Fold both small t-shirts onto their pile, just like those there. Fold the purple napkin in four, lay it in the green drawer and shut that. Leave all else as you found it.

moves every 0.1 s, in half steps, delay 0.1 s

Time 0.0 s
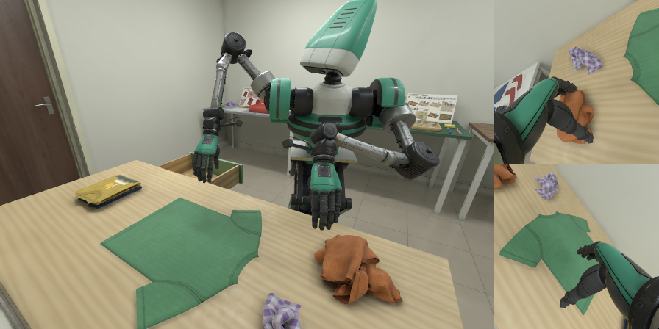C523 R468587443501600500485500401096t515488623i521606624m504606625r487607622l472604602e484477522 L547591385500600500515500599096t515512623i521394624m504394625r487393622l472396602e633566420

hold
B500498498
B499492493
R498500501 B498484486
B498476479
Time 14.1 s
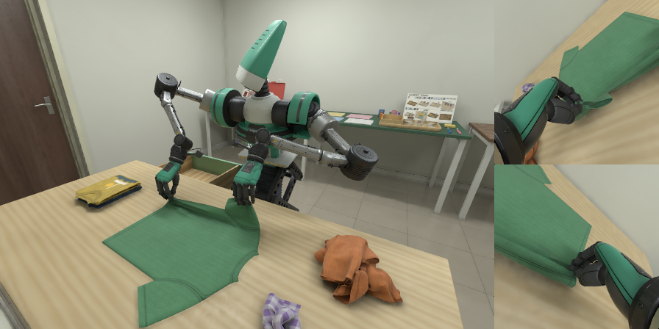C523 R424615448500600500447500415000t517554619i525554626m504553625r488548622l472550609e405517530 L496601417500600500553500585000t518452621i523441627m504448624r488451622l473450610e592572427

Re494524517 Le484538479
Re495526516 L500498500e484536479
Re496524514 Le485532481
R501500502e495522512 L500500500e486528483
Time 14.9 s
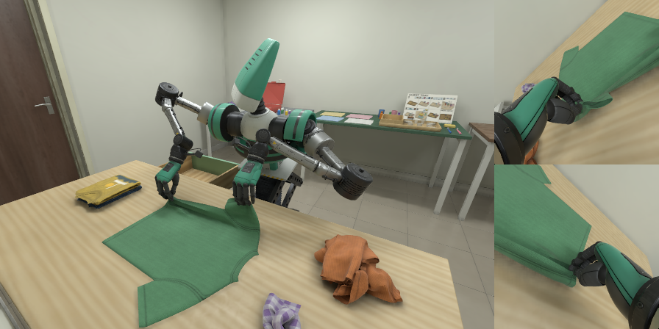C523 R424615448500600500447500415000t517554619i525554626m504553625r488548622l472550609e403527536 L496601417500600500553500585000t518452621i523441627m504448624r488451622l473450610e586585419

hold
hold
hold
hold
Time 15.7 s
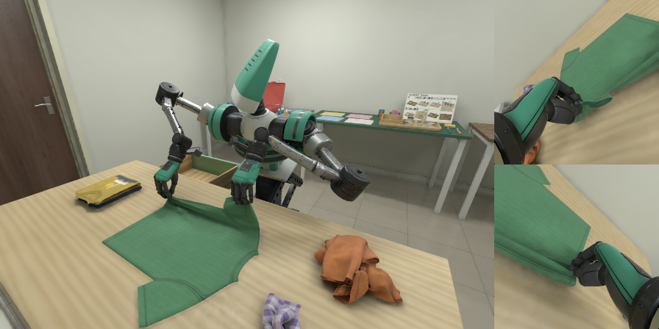C523 R423613446501600501447501415000t517554619i525554626m504553625r488548622l472550609e403526536 L494598414501600501553499585000t518452621i523441627m504448624r488451622l473450610e584585418

R490484483503500498500 L477478463503500498500
R488486479503498498500 L475484459503500498500
R487490477505498497500e498508485 L472492454505498497500
R485496474507500496500e492520482 L470500450506498494500
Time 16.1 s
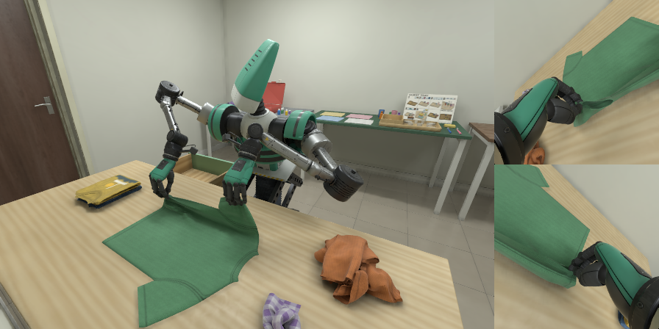C523 R421610442502600504447504415000t517554619i525554626m504553625r488548622l472550609e404525534 L489594406503600504553495585000t518452621i523441627m504448624r488451622l473450610e577584416

R482500471509500495500e493520476 L465508446508500493500
R481502470509500492500e496518472 L463512443510500494500
R482502469511500491500e495522471 L466516443510500494500
R483502470510500494500e497522470 L467520445509500495500
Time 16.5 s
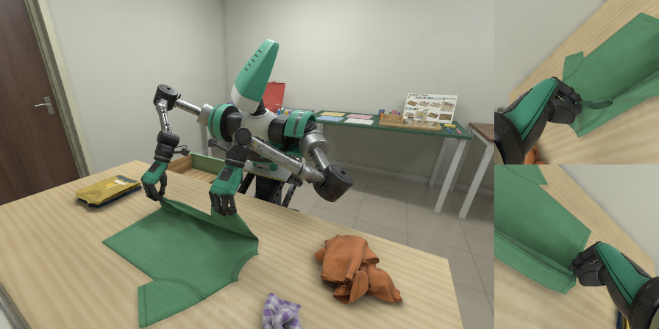C523 R417610436507599511448513416000t517554619i525554626m504553625r488548622l472550609e403529529 L482596394508599512552485584000t518452621i523441627m504448624r488451622l473450610e568583414

R483504473509500495500e497524470 L470524450509500495500
R483504473509500495500e496526472 L473526456509500495500
R485508477508500493500e499522473 L476530461507500496500
R487514480506500494500 L479536466505500497500
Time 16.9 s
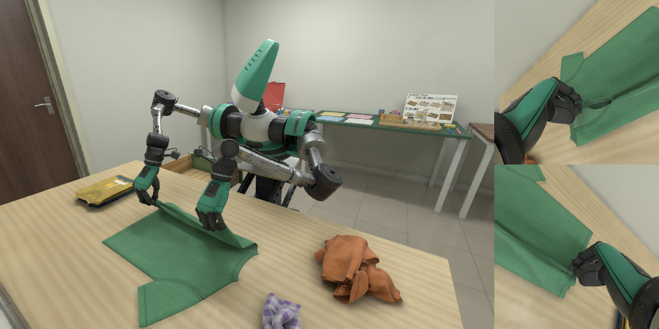C523 R414611431511598519449522417000t517554619i525554626m504553625r488548622l472550609e402534523 L475601384512597520552477582000t518452621i523441627m504448624r488451622l473450610e559582413

R489516481507500496500 L481538470505500497500
R491518484505500497500 L484538475505500497500
R493516488505500497500 L488536479503500498500
R494512490503502498500 L491532484501500497500
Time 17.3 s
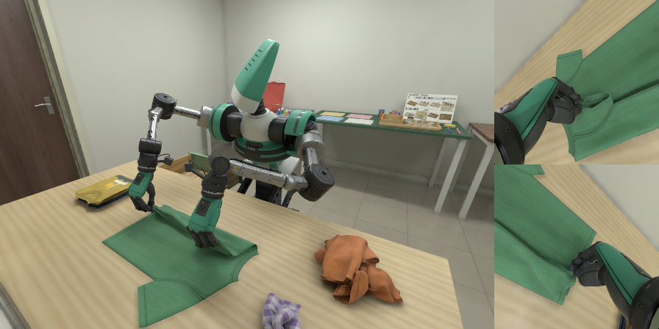C523 R412615427515596523450528418000t517554619i525554626m504553625r488548622l472550609e403537517 L472610378515596524551471581000t518452621i523441627m504448624r488451622l473450610e553583414

R497508495 L495518491
R499502498500500500500 L499504498500498500500
hold
hold
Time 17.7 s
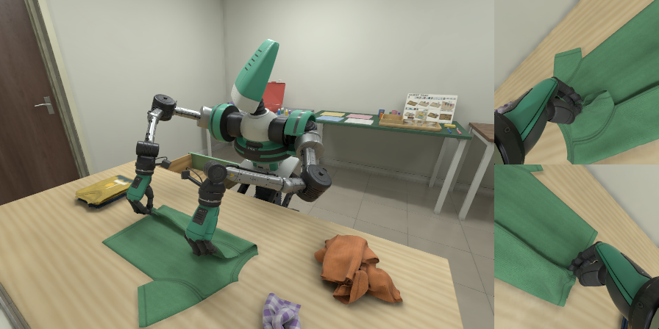C523 R411616426515596525449529419000t517554619i525554626m504552625r488548622l472550609e403538515 L471613376516596525550471581000t518452621i523441627m504448624r488451622l473450610e551583414

L500500500
L500502500
R500502500 L499506498
R501506502 L499510498
R501510502 L496516497
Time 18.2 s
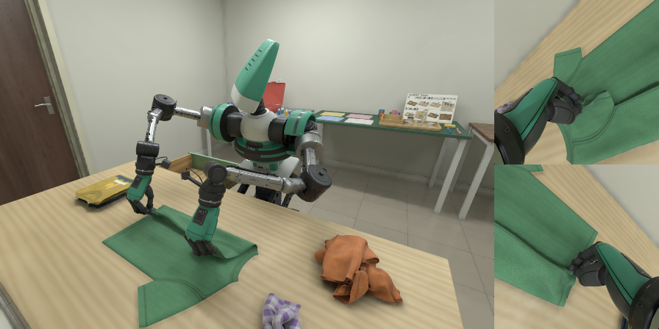C523 R411616426515596525449529419000t517554619i525554626m504552625r488548622l472550609e403538515 L471614376516596525550471581000t518452621i523441627m504448624r488451622l473450610e551584414

R501512502 L498518497
R501510502 L498518497
R501508502 L498514497
R501504502 L499508498
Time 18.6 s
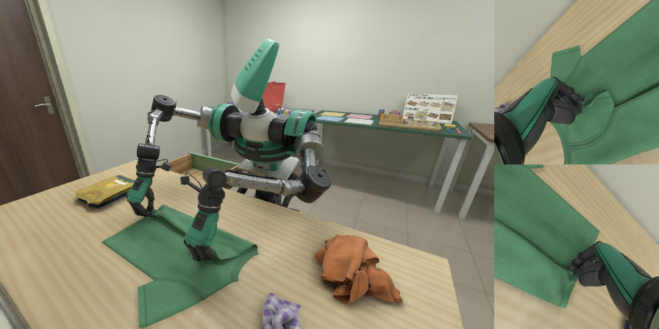C523 R411619426515596525449529419000t517554619i525554626m504552625r488548622l472550609e403539514 L470617375516596525550471581000t518452621i523441627m504448624r488451622l473450610e551585415

R501502502
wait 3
Lt502476486
Rt501511494i495485493m500494497r499503500l500502500 Lt501484492i497520492m500504498r499498500l499497500
Rt499494502i496494497m500501499r499508500l499505500 Lt499500500i498509496m500498500r499493500l500495500
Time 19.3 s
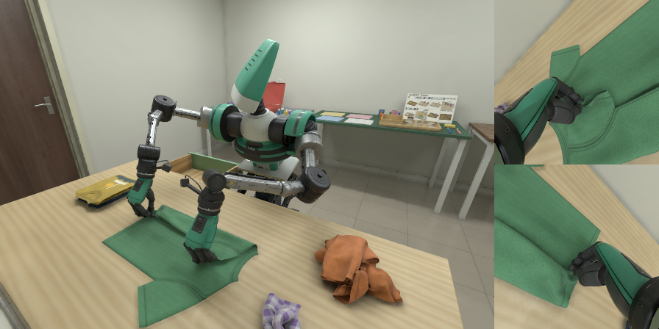C523 R411619426515596525449529419000t517554619i525554626m504552625r488548622l472550609e403539514 L470618375516596525550471581000t518452621i523441627m504448624r488451622l473450610e551585415

Rt498482505i497503499m500506500r500508500l500507500 Lt497511503i498501498m500494501r500492500l500493500
Rt499480506i498502500m501507501r500508500l501506500 Lt497514504i498500499r500492500
Rt498477506m501507501l501506500 Lt497514504i498501499m500495502l500494500
Rt499486503i499502500m500504501r500504500l500505500 Li499497500m500496501r500496500l500494500
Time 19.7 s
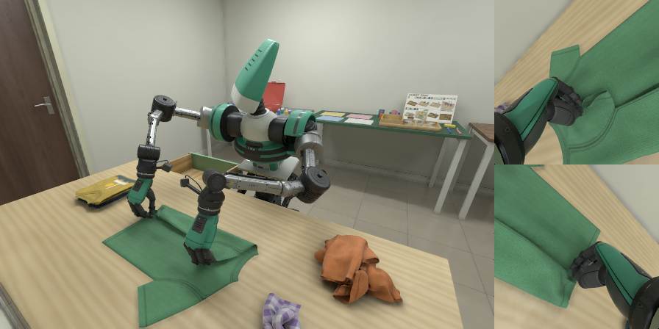C523 R411619426515596525449529419000t516543622i522558625m504557625r487557622l472557609e403539514 L470618375516596525550471581004t516461623i521442625m504443625r487443622l473443609e551585415

Rt500494500i500505499m500504500r500505500l500507500 Lt500505500i500495500m500495500r500495500l500493500
Rt500499500 Lt501502499
Ri500503500m500502500l500503500 Lm500498500
Rt500499500i500502501m500502500r500503500l500502500 Lt500501500i500498500m500499500r500498500l500498500
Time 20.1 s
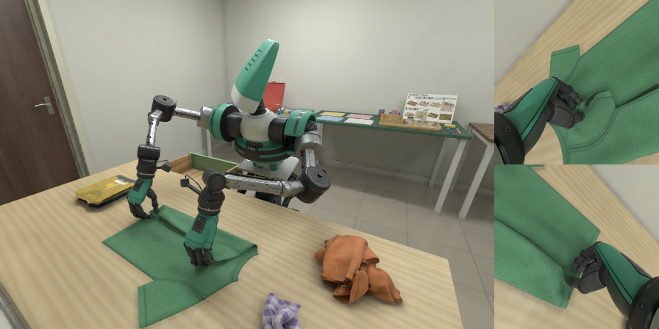C523 R411619426515596525449529419017t515530625i521562625m504562625r487562622l473565609e403539514 L470618375516596525550471581017t515469624i521438625m504437625r487437622l473435609e551585415

Rt500496500i500504501m500505500r500505500l500504500 Lt500504500i500496500m500496500r500496500l500496500
Ri500504500m500504500l500504500 Lt500504500
hold
hold
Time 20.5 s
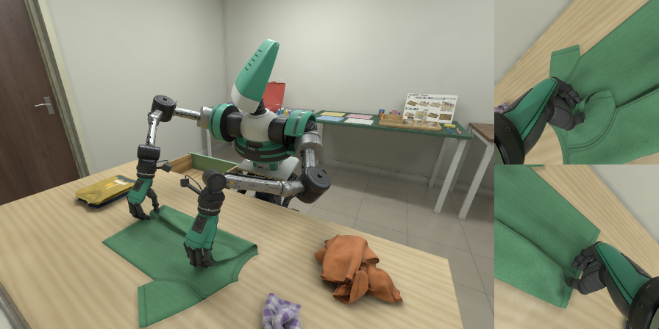C523 R411619426515596525449529419024t515527625i521566626m504567625r487567622l473569609e403539514 L470618375516596525550471581024t515472624i521434625m504434625r487433622l473431609e551585415

hold
Rt500499500i500501500m500502500r500501500l500502500 Lt500503500i500497500m500498500r500497500l500497500
Rt500496500i500504500m500504500r500504500l500504500 Lt500505500i500496500m500496500r500495500l500495500
Lt500504500
hold
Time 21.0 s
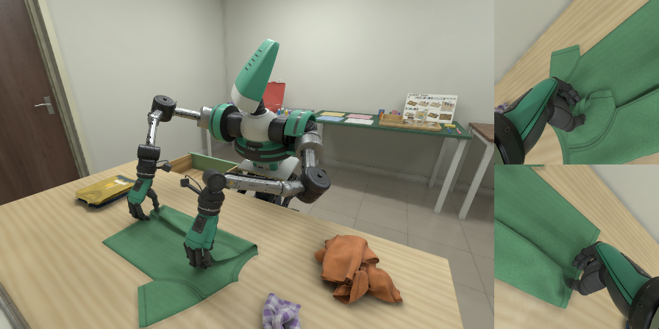C523 R411619426515596525449529419029t515525625i521569625m504569625r487569622l472572609e403539514 L470618375516596525550471581030t515476624i521431626m504431625r487430622l472428610e551585415

hold
hold
R500498500 L500498500
R499490498498500501500 L498492497498500501500
R497480495497500502500 L494484494497500502500
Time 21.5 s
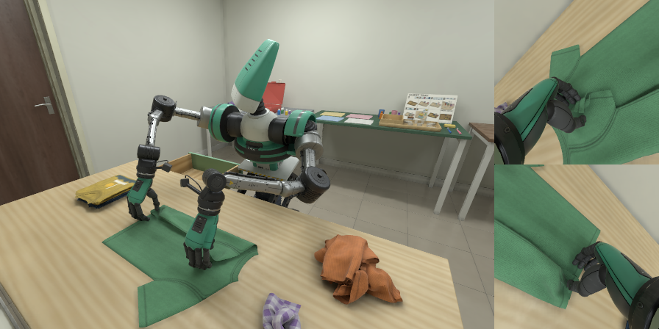C523 R411619426515596525449529419034t515523625i521571626m504571625r487572622l472573609e403539514 L470618375516596525550471581034t515477624i521429626m504429625r487428622l472426609e551585415

R497470495493500504500 L492478491493500504500
R496464497490500506500 L493474488491500505500
R498458501489500509500 L494468490489500509500
R499456503487500510500 L494464490487500510500
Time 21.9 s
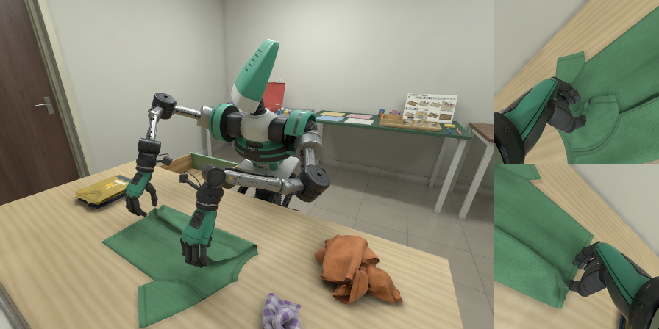C523 R410613425512597519448522417034t515523625i521571626m504571625r487572622l472573609e403536517 L468614372513597520551477583034t515477624i521429626m504429625r487428622l472426609e550584415

R497452504484500509500 L494462490484500509500
R496450505484500509500 L494462490484500509500
R494452506486500508500 L493464492485500511500e515490494
R496454505488500507500 L494464494487500510500
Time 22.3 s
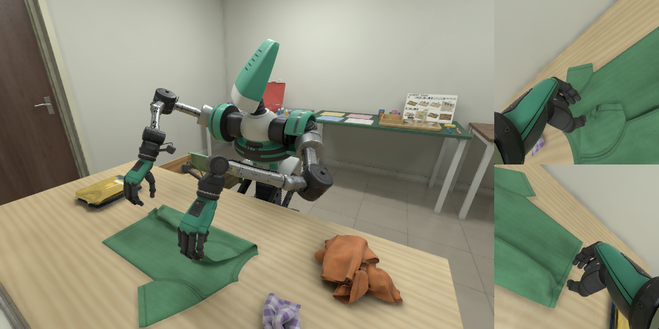C523 R409602425505600508447509416034t515523625i521571626m504571625r487572622l472573609e403532523 L467606369506599509552490585034t515477624i521429626m504429625r487428622l472426609e552583414

R496458505491500508500 L497468495488500507500
R497466504492500507500 L497472495490500506500
R497480504495500503500 L499484498
L500494500498500501500
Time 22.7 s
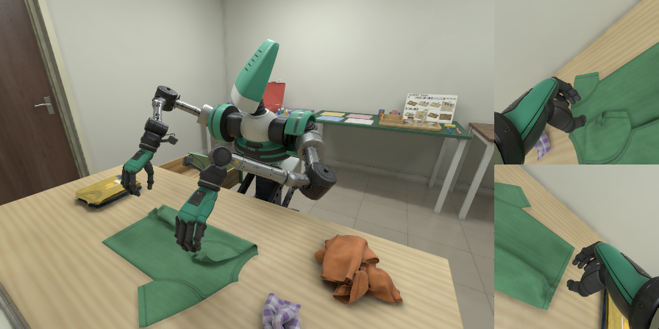C523 R408594426500600501447501415034t515523625i521571626m504571625r487572622l472573609e403529528 L465599368500600500553500585034t515477624i521429626m504429625r487428622l472426609e554581413

hold
hold
hold
B505500500
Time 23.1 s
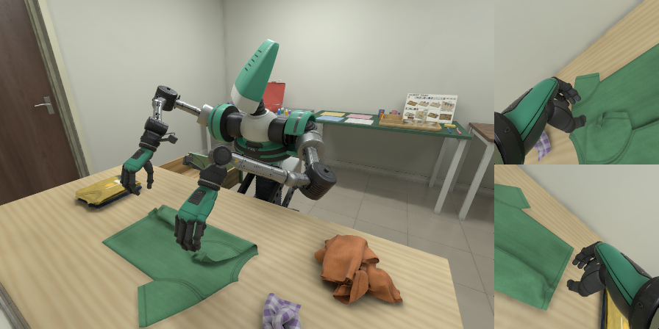C523 R408594426500600500447500415034t515523625i521571626m504571625r487572622l472573609e403529529 L465599368500600500553500585034t515477624i521429626m504429625r487428622l472426609e554581413

B512501501
B520502502
B525502503
B527502503
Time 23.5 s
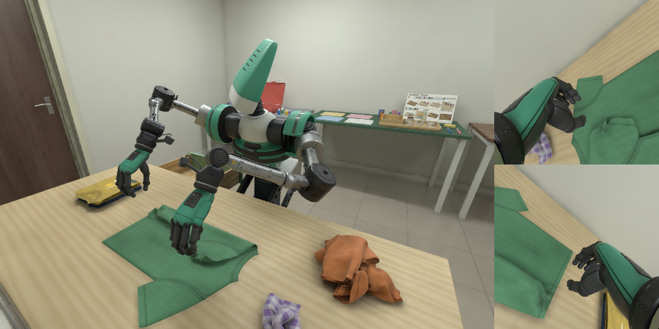C523 R406594420500600500447500415034t515523625i521571626m504571625r487572622l472573609e400529524 L463599362500600500552500585034t515477624i521429626m504429625r487428622l472426609e553581409

B525502503
R502496503 B520502502
B512501501
hold
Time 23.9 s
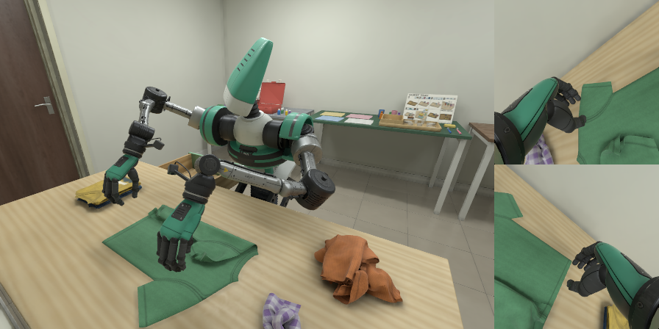C523 R402594410500600501448501415034t515523625i521571626m504571625r487572622l472573609e396529514 L460599353500600500552500586034t515477624i521429626m504429625r487428622l472426609e549581400

hold
hold
hold
hold
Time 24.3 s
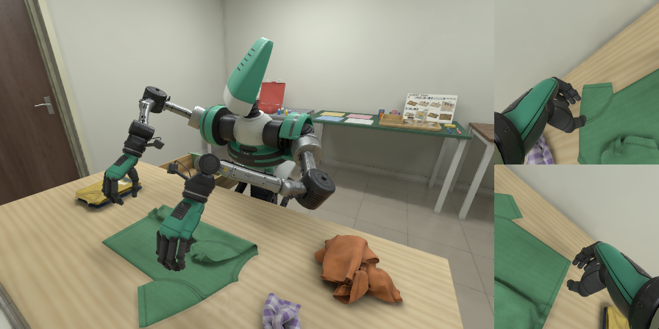C523 R402594410500600500448500415034t515523625i521571626m504571625r487572622l472573609e395529513 L460599353500600500552500586034t515477624i521429626m504429625r487428622l472426609e548581399

hold
R496494505
R486490508498502501500 L501496502
R475486512497502504500e499494519
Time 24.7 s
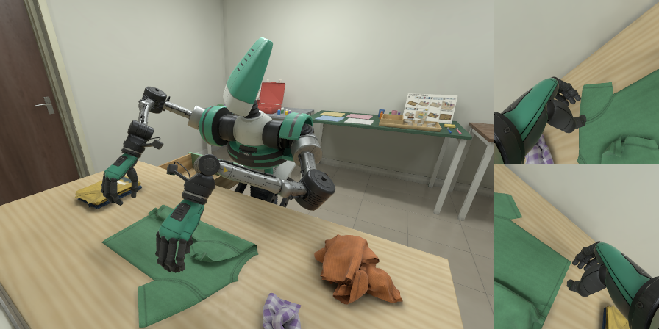C523 R401593410500600500448500415034t515523625i521571626m504571625r487572622l472573609e395529513 L460599353500600500552500586034t515477624i521429626m504429625r487428622l472426609e548581399

R464480518497502504500e500490528
R455474525495504503500e498492538
R447468532493506504500e499492547
R441466538493506504500e500492553
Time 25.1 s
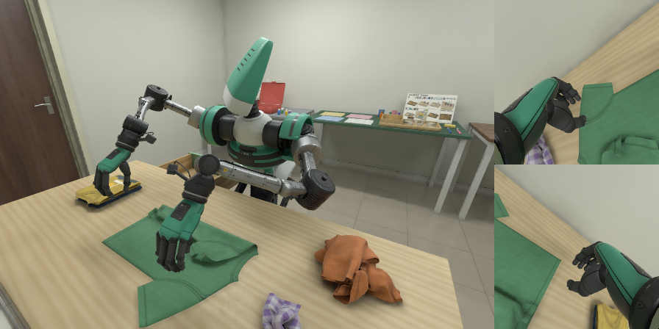C523 R393589415498600497446496416034t515523625i521571626m504571625r487572622l472573609e395528519 L460599353500600500552500586034t515477624i521429626m504429625r487428622l472426609e548581399

R438464544493506504500e499496560
R434464551490504503500e499504567
R435464555488504502500e501510571
R440466557487504501500e502516572
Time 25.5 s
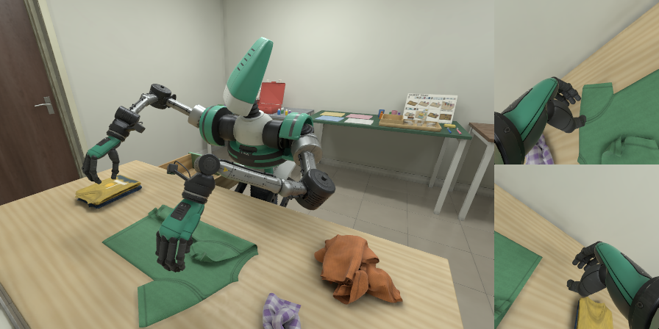C523 R379582424495599490443489419034t515523625i521571626m504571625r487572622l472573609e394528532 L460599353500600500552500586034t515477624i521429626m504429625r487428622l472426609e548581399

R447470557486502499500e502524570
R454476553485500497500e502534570
R465484547482498496500e502546565
R478488538478496494500e501554559
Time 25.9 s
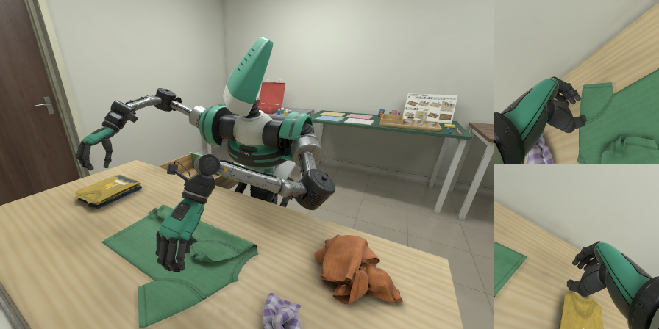C523 R368576436497597478442480421034t515523625i521571626m504571625r487572622l472573609e395533548 L460599353500600500552500586034t515477624i521429626m504429625r487428622l472426609e548581399

R490492526477492492500e500562548
R500496516478488494500e497568536
R499506507480490493500e494578522
R486520503485496490500
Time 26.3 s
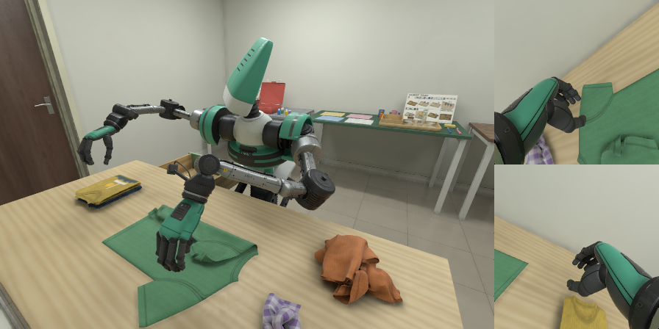C523 R367574440503592462446469421034t515523625i521571626m504571625r487572622l472573609e395547559 L460599353500600500552500586034t515477624i521429626m504429625r487428622l472426609e548581399

R469546499496504489500e488602486 Le500500500
R465568490504510486500
R476576474511510487500
R494578457516506488500
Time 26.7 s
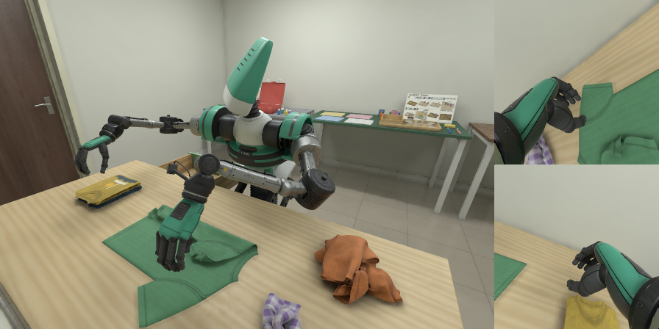C523 R362585438511591459441473424034t515523625i521571626m504571625r487572622l472573609e392568557 L460599353500600500552500586034t515477624i521429626m504429625r487428622l472426609e548581399

R516566438518500492500
R534554426520496495500
R549538420521492500500
R557524418518492504500
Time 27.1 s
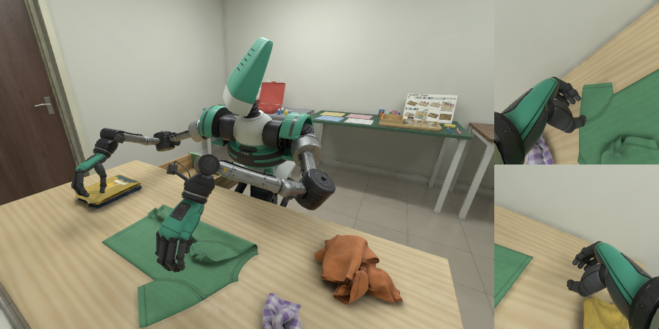C523 R367599424516595473441487420034t515523625i521571626m504571625r487572622l472573609e390585538 L460599353500600500552500586034t515477624i521429626m504429625r487428622l472426609e548581399

R562514422517494506500e505506403
R561504429518494508500
R559496437518496511500
R554490445516498512500
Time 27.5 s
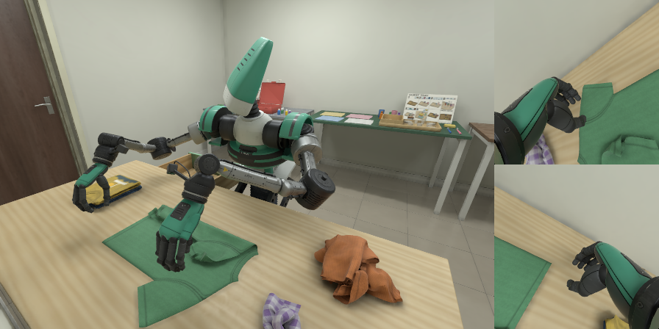C523 R379601408513598487446496416034t515523625i521571626m504571625r487572622l472573609e391587516 L460599353500600500552500586034t515477624i521429626m504429625r487428622l472426609e548580399

R549486452513498511500
R543484462510498510500
R536484471509500511500
R529486479508500509500
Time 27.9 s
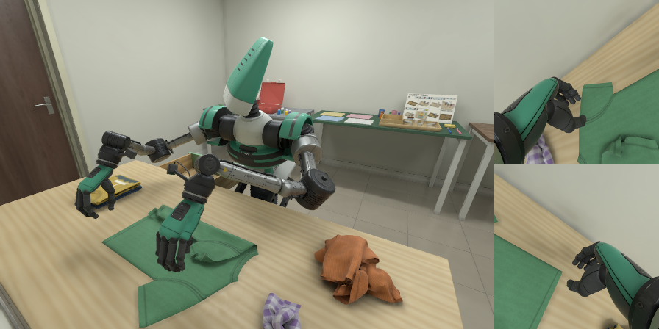C523 R389599399505600497447500415034t515523625i521571626m504571625r487572622l472573609e395585501 L460599353500600500552500586034t515477624i521429626m504429625r487428622l472426609e548580399

R522488486504500507500
R511492491
R505496497501500502500
hold
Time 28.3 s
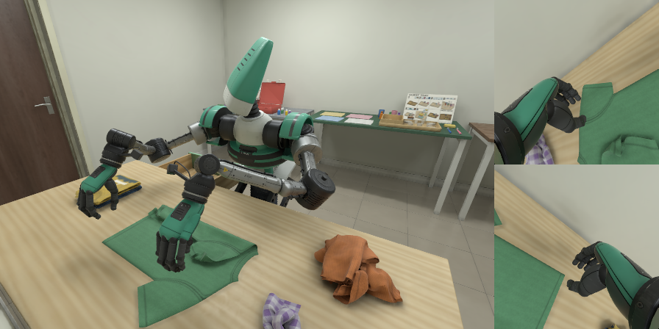C523 R393597396500600500447500415034t515523625i521571626m504571625r487572622l472573609e397583495 L460599353500600500552500586034t515477624i521429626m504429625r487428622l472426609e548580399

hold
R500508500 L495508491
R499518498t500499500m500501500l500501500 L487516482i500499500
R497528499 L482524476
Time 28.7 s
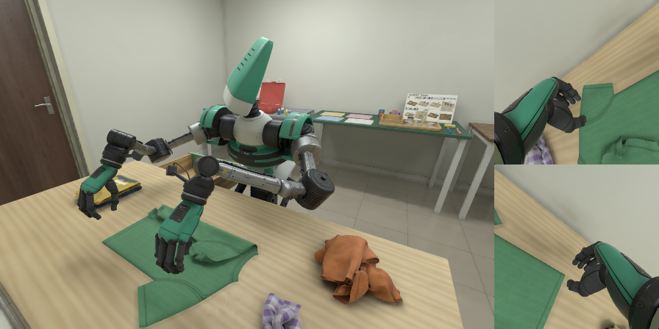C523 R393598396500600500447500415034t515523625i521571626m504571625r487572622l472573609e397583495 L459600351500600500551500586034t515477624i521429626m504429625r487428622l472426609e548581399

R497532499i500501500r500501500l500501500 L479526471
R498534497 L478528469500502500500
R498534497t500499500i500501500m500501500l500501500 L477530467t500501500m500499500l500499500
R499538498 L476532465
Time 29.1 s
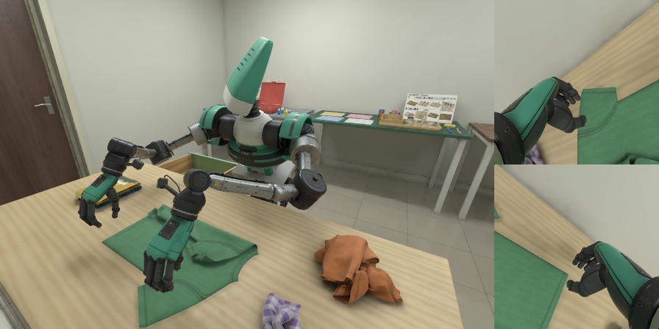C523 R392605395500600500447500415035t515522625i521572626m504572625r487573622l472574609e398586496 L454606345501600501552499585034t515478624i521428626m504429625r487428622l472426609e542581400

R499538498i500501500r500501500l500501500 L478530464
R499534498 L479528466
R499530498 L478526469498502501500
R499526498 L481524474
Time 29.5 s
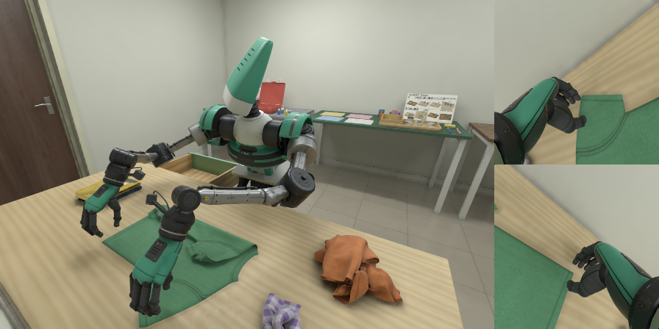C523 R392613394500600500447500415037t514521625i521573626m504573625r487574622l472575609e398589497 L449613337501600501553499585035t515478624i521428626m504428625r487428622l472425609e535580401

R499522498e498504505 L486518478
R500512500 L490508487
L498502497
hold
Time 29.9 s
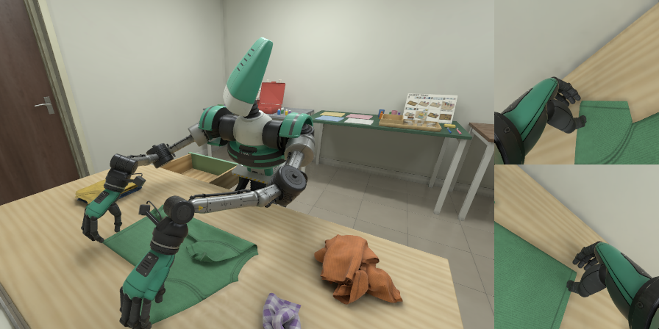C523 R392617394500600500447500415037t514521625i521573626m504573625r487574622l472575609e398590498 L447617334501600501553499585035t515478624i521428626m504428625r487428622l472425609e528579403

hold
hold
hold
R499506498501500497500 L497506499
R501514497503500496500 L499512498502500499500
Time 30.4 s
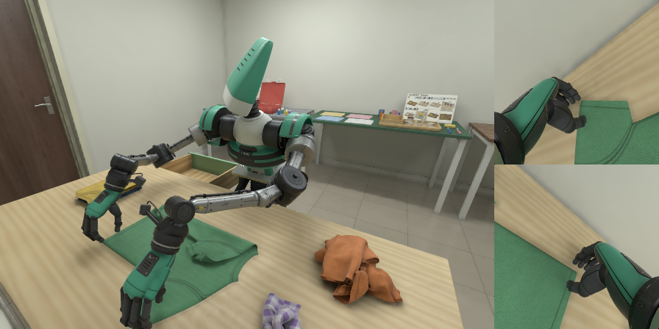C523 R392617394500600500447500415037t514521625i521573626m504573625r487574622l472575609e398590498 L447617334500600500553500585035t515478624i521428626m504428625r487428622l472425609e529579403

R501520497503500498500 L498518497503500498500
R501520497503500498500 L498520497505500497500
R499518498503500498500 L498518497
R499516498503500498500 L499514498503500498500
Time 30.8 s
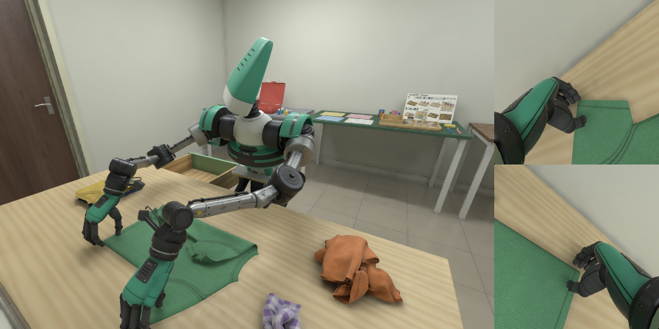C523 R392620394502600502447503415037t514521625i521573626m504573625r487574622l472575609e399591497 L446621333502600503553496585035t515478624i521428626m504428625r487428622l472425609e526579404

R501508497 L500508500
L500506500
Rm500501500
hold
